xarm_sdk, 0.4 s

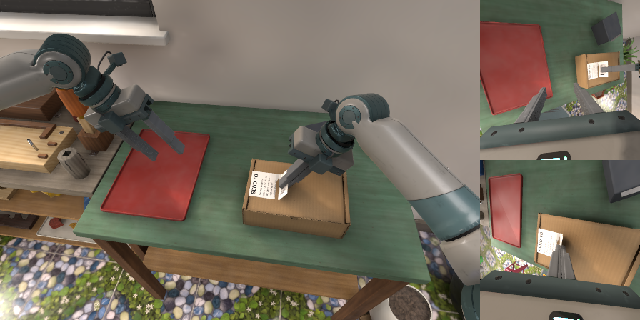R 671 -10 99, -11 42 -90, 25 -87 -44, 0. L 582 258 191, 20 -38 -90, 24 -87 43, 70. Camera 275 -91 665, 57 29 -77, 42 -91 -3
right.set_servo_cartesian([671.0, -10.5, 99.5, -154.2, -0.3, 15.7])
right.set_gripper_position(0)
left.set_servo_cartesian([581.8, 257.7, 191.2, 154.7, -4.7, 17.9])
left.set_gripper_position(467)

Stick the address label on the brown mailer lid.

right.set_servo_cartesian([672.6, -14.7, 98.7, -155.2, 0.1, 15.7])
left.set_servo_cartesian([583.5, 257.6, 189.9, 154.8, -4.7, 17.9])
